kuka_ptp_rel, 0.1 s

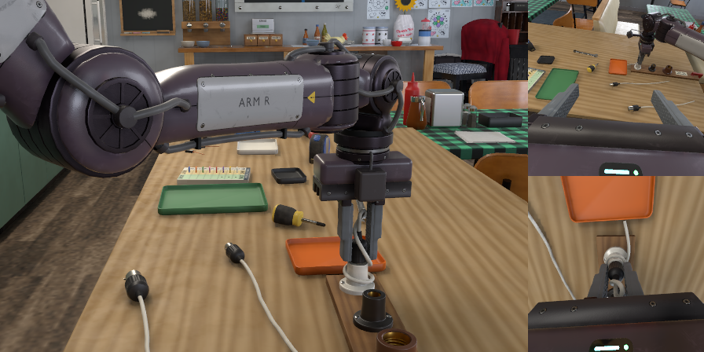R joints 39 6 8 52 -1 -91 129, 636 -315 65, 0 1 -100, 68 -74 0, 22. L joints 13 70 -17 140 -38 -14 -100, 457 96 335, 59 -66 -47, -74 -67 0, 110. Torso joints 827. Camera -13 -623 357, 79 55 -27, 57 -82 -1

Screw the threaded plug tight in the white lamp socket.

R: PTP_REL {A1 0.95, A2 -0.38, A3 -1.10, A4 -1.44, A5 6.50, A6 0.20, A7 6.39}
R: GRIP(14.1)
L: PTP_REL {A1 0.09, A2 -0.09, A3 -0.07, A4 -0.10, A5 -0.07, A6 0.01, A7 -0.04}
